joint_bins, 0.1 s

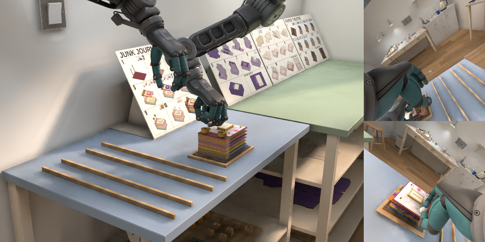R joints 41 19 -101 98 72 -84 -111, 169 -26 84, 4 3 -100, -96 -26 -5, 4, tips 18 33 107, 19 59 108, 6 45 64, -10 42 56. L joints 77 47 -120 133 94 -61 -86, 158 130 233, 0 0 -100, 96 27 0, 33, tips 15 -23 124, 24 -71 125, 6 -71 125, -10 -40 66. Torso joints 648. Base. Camera -704 787 496, 74 -60 -32, -63 -78 0

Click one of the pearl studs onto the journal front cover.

128 131 127 133 122 132 129 0 128 128 128 128 128 128 128 128 128 128 128 128 128 128 128 128 128 128 128 88 128 128 128 128 128 128 128 128 128 128 128 128 128 128 128 128
